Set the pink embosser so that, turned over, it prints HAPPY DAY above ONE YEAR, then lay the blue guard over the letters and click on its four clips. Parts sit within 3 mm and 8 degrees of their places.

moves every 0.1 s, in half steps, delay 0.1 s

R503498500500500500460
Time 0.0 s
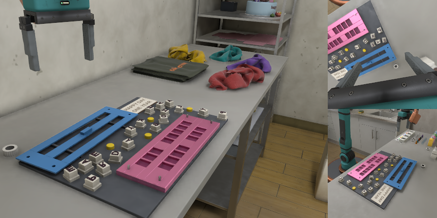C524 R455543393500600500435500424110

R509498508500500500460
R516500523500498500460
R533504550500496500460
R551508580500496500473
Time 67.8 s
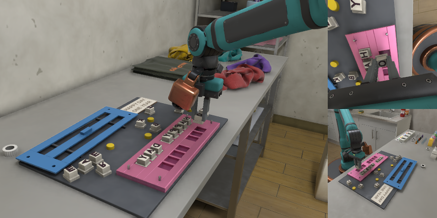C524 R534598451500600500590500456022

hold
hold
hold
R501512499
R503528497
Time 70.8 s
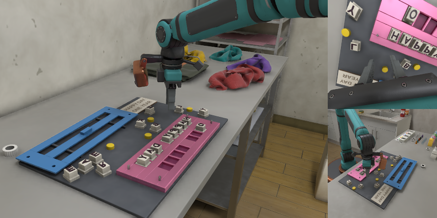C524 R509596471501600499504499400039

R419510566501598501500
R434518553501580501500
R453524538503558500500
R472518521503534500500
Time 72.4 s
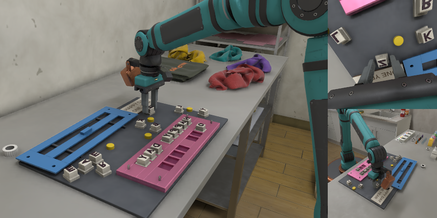C524 R494607484500600500444500417039

hold
R501498499500500500461
hold
hold
hold
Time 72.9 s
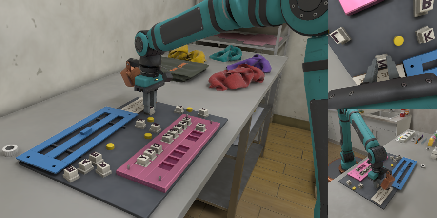C524 R494607484500600500445500417022

R500494497
R500476497
R501456496
R511440485501512501500
R524436471501526501500
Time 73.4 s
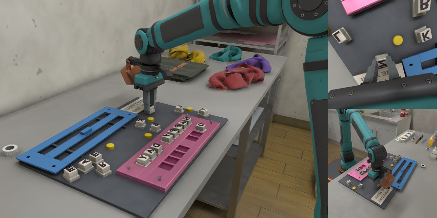C524 R494604484500600500444500417022

R548450446500554500500
R569466423500578500500
R587484401500598500500
R597492391500608500500
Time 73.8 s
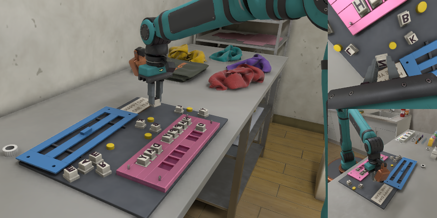C524 R500596477500600500426500433022

R601496386500614500500
R601498386499614499500
R598500389499612499500
R593502395499606499500
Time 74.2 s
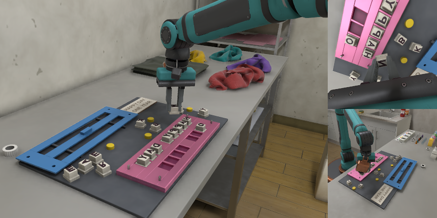C524 R516596460499600500401499489022

R575512414499586499500
R556518437499562499500
R531518464499536499500
hold
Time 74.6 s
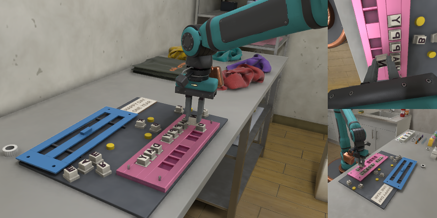C524 R529597445499600500408500540022

hold
hold
hold
R503512500
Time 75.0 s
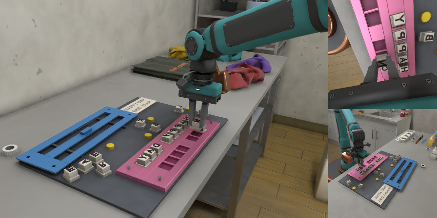C524 R531599443500600499411500546022

R503528500
R503534500
R501530499
R501520499
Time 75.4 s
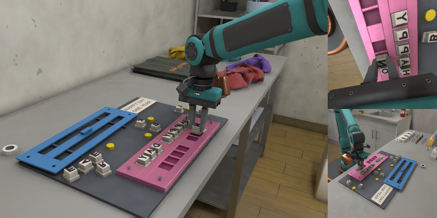C524 R531603443500600499411500546022

R501514499
hold
R501506499
hold
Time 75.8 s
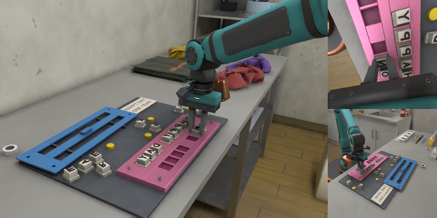C524 R531605443500600499411500546022

hold
R501498499500500500517
hold
hold
hold
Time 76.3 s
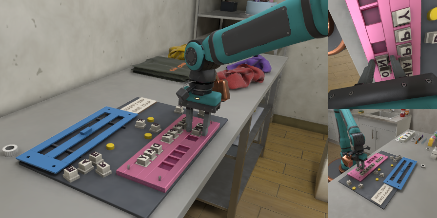C524 R531605443500600499411500546039

R500486497
R500466497
R493450493
R481446488
R458458475500502500500
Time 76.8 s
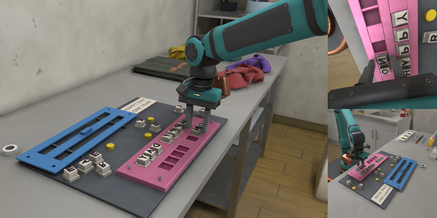C524 R531602443500600499411500546039

R428474460
R402488444500504500500
R385494436
R376496431500504500500
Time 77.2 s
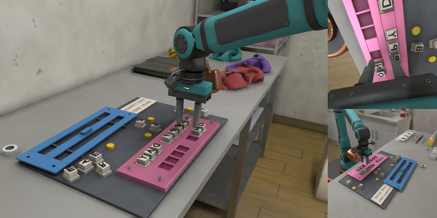C524 R521597438500600500412500547039

R373498428500504500500
R373500428499504501500
R373498428500504503500
R372500429500504503500
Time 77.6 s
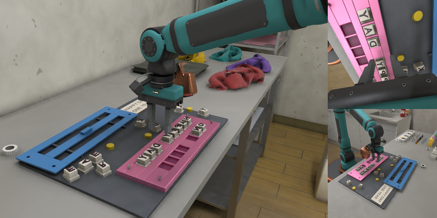C524 R501596427501600500413501549039

R370498428500504503500
R373502431499504501500
R377508432499504501500
R395516440
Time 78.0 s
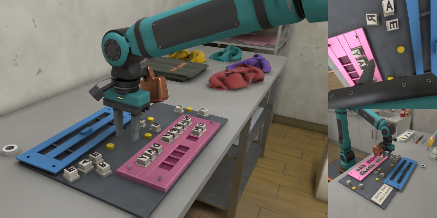C524 R480596415500600500414500551039

R418522453
R448522468499502501500
R474514484
hold
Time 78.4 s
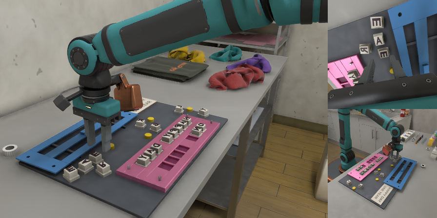C524 R465600407500600500415500552039

hold
hold
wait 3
R503498503
hold
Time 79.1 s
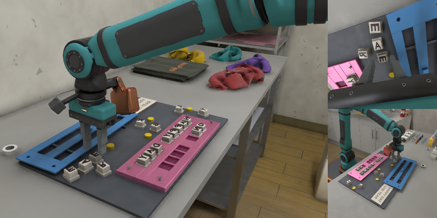C524 R464601406500600500415500553039

hold
hold
hold
R501514499
R501528499500502500500
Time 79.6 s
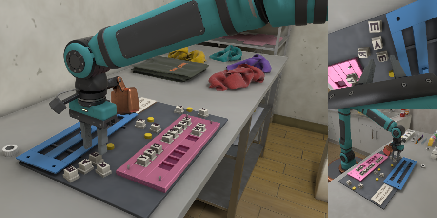C524 R464601407500600500415500553039

R501534499
R503530500
R503518500
hold
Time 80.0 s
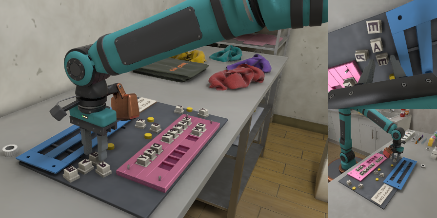C524 R464606407500600500415500553039

hold
hold
R500498500500500500461
hold
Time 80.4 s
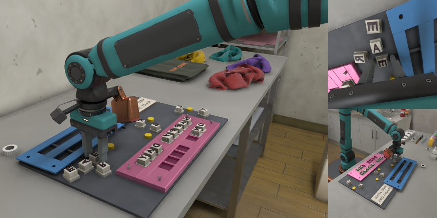C524 R464607407500600500416500554039

hold
R503498500
R503494500
R503476500
R503456500500498500500
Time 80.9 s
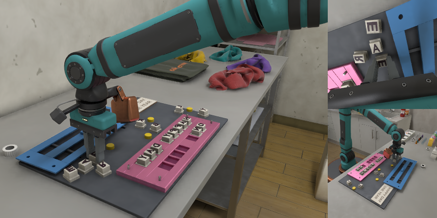C524 R464607407500600500416500554022

R511440502500488500500
R523438508500472500500
R540450518500444500500
R556466525500420500500
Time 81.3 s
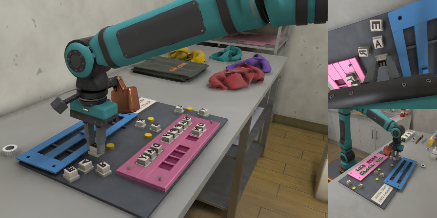C524 R465599407500600500413500548022

R570482533500400500500
R579490535501388501500
R583496537501382501500
R585498535500380500500
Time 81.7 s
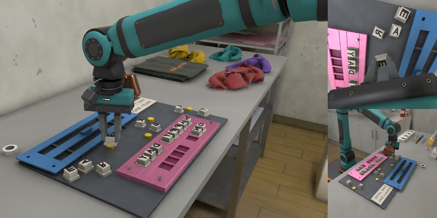C524 R475595412500600500400500500022

R583498537500380500500
R583498537500380500500
R583498537500380500500
R586498537500378500500
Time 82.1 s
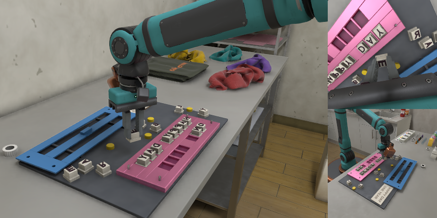C524 R488595418500600499422500437022

R583498537501378499500
R583496537501378501500
R583498537500380500500
R583498537500380500500
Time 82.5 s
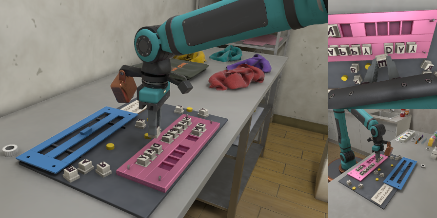C524 R502595424500600500479500402022

R585498535501380499500
R583498537501380499500
R582498535501382499500
R576502533500390500500
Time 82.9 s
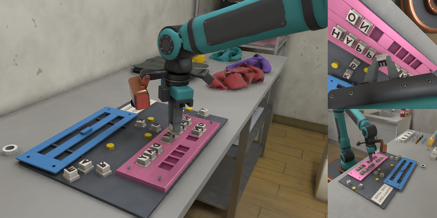C524 R515595430500600500545500411022

R560512526500410500500
R545520520500436500500
R526516510501462499500
hold
